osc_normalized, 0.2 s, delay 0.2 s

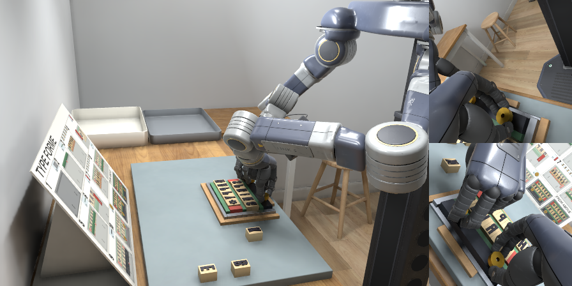R 397 -49 63, 6 3 -100, 91 41 7, 17, tips 14 30 124, 24 62 125, 6 62 125, -10 43 56, -22 42 51. L 399 52 61, -4 -4 -100, 67 74 -6, 17, tips 16 -31 124, 23 -63 125, 5 -62 125, -10 -42 56, -22 -42 51. Base. Camera 756 858 518, -25 -90 -35, -97 26 3

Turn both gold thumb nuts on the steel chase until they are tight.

[-0.003, -0.002, -0.001, 0.005, -0.006, -0.262, 0.96, 0.000, 0.000, 0.000, 0.000, 0.000, 0.000, 0.000, 0.000, 0.000, 0.000, 0.000, 0.000, 0.000, 0.000, 0.000, 0.000, 0.000, 0.000, 0.000, -0.019, -0.568, 0.96, -0.009, -0.003, -0.005, 0.000, 0.000, 0.000, 0.000, 0.000, 0.000, 0.000, 0.000, 0.000, 0.000, 0.000, 0.000, 0.000, 0.000, 0.000]
